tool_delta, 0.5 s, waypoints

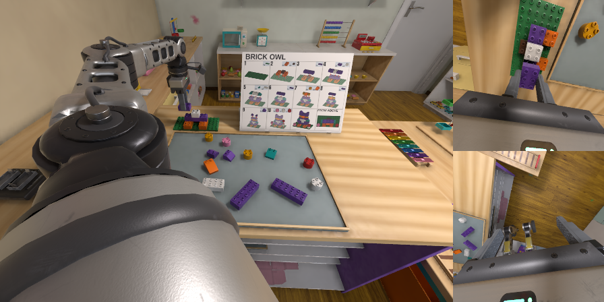R 504 113 -47, 0 100 0, 50 0 -87, 110. L -172 358 662, 0 100 -1, -4 -1 -100, 30. Base. Head 60 43. Camera 453, 0 68 73, 100 0 0

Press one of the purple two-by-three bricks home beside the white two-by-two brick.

R500500500 L502500524500500500470 B500500500
